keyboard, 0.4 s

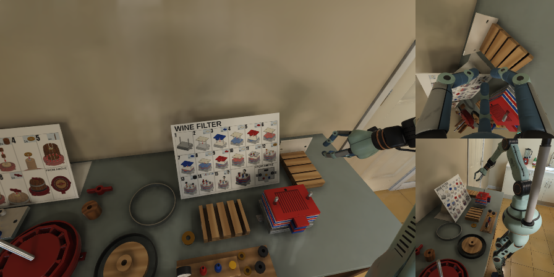R 444 520 484, -43 77 47, 10 55 -83, 25, tips 0 -21 146, 18 10 146, -18 10 146. Base. Head -9 44. Camera 1561, 0 69 72, 100 0 0

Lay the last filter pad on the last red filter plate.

> a24 f9 w72 k18 l12
